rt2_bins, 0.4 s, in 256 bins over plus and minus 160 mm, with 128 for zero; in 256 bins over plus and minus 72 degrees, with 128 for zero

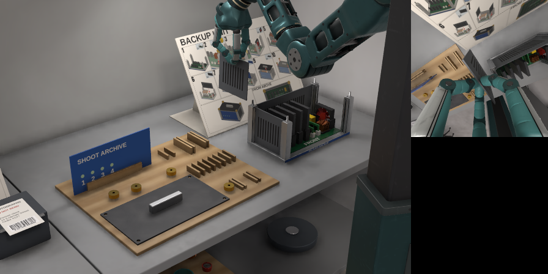R 570 194 248, 0 -1 -100, -52 -86 0, 0, tips 0 -6 147, 9 5 149, -6 3 148. Base. Camera -926 557 816, 87 -17 -46, -19 -98 -1

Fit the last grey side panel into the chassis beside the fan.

0 135 58 148 128 128 127 224 128 128 128 128 128 128 128 128 128 128 128 128
